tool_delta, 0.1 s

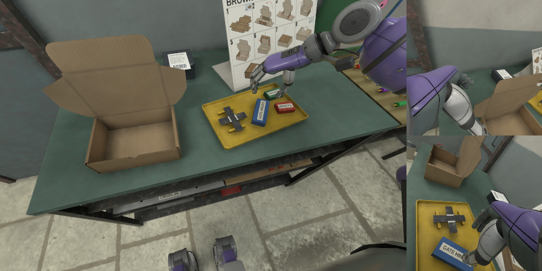R 196 340 375, -2 100 0, -94 -2 35, 53, tips 15 13 124, 21 81 125, 4 81 125, -12 82 122. L -390 157 240, 61 79 7, 16 -4 -99, 96, tips 15 12 123, 21 -106 124, 4 -106 125, -13 -107 122. Base. Head -14 58. Camera 449, 0 84 54, 100 0 0

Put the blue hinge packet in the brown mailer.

R499489526501500498504t500498500i500502500m500502500r500502500 L500500500t500500500i500500500m500500500r500500500 B500500500
